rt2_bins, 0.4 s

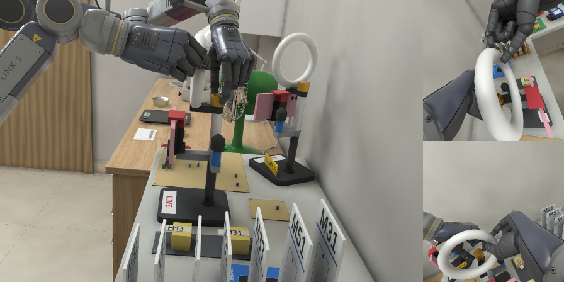R 582 28 331, 46 73 -50, 89 -41 22, 8, tips 16 31 124, 15 62 126, 7 45 63, -10 43 56, -22 42 51. L 614 101 262, -6 -4 -100, -56 83 0, 18, tips 13 -25 124, 16 -69 125, 6 -45 69, -10 -42 61, -22 -41 55. Camera 734 -658 453, -15 92 -35, 98 20 9

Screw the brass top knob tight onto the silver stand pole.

0 128 128 128 128 128 128 255 128 128 128 128 128 128 128 128 128 128 128 128 128 128 128 128 128 128 128 128 128 255 126 114 124 130 143 124 128 128 128 128 128 128 128 128 128
